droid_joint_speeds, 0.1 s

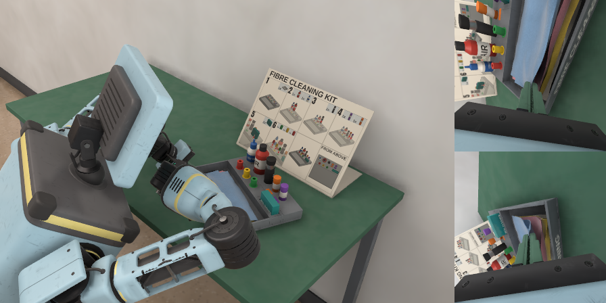R joints 150 18 -97 126 -114 90 18, 490 -27 60, 70 0 -72, -72 0 -70, 2. L joints 144 44 -92 139 62 -91 6, 489 155 59, 69 1 -72, -72 -1 -69, 2. Torso joints 251. Base. Camera 87 -918 920, 35 75 -56, 92 -39 6

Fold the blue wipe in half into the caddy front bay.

[-0.02, -0.01, -0.01, 0.01, -0.02, 0.00, 0.03, 0.97, 0.00, 0.00, 0.00, 0.00, 0.00, 0.00, 0.00, 0.98, 0.000, 0.000, 0.000, 0.00]
